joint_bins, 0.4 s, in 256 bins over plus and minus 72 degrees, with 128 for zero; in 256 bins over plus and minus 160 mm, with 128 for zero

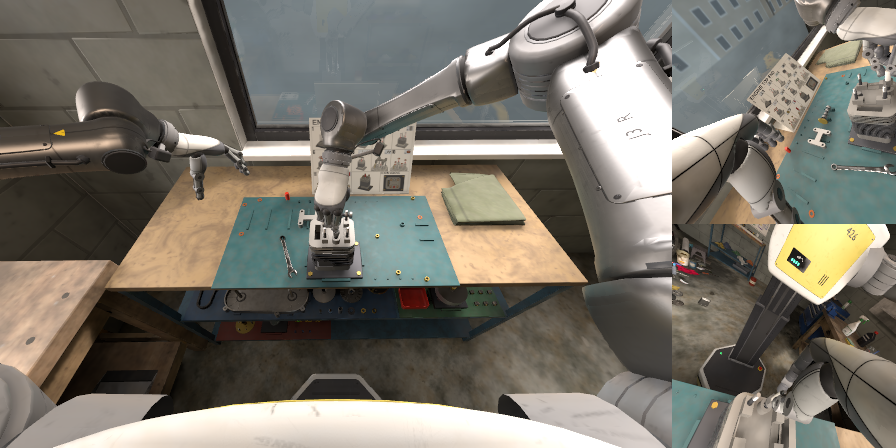R joints 106 33 -119 86 -24 70 55, 490 0 237, 0 0 -100, -96 27 0, 0, tips 17 39 134, 17 61 136, 7 48 68, -11 47 60. L joints 74 89 -76 129 77 -44 30, 580 287 297, 0 0 -100, -81 58 0, 104, tips 8 13 132, 25 -115 134, 7 -115 134, -11 -116 130. Torso joints 826. Base. Head 0 50. Camera 134 2 669, 64 0 -77, 0 -100 0

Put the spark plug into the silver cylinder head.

127 128 128 128 127 127 128 0 128 128 128 128 128 128 128 128 128 128 128 128 128 128 128 128 128 128 128 255 128 128 128 128 128 128 128 128 128 128 128 128 128 128 128 128 128 128
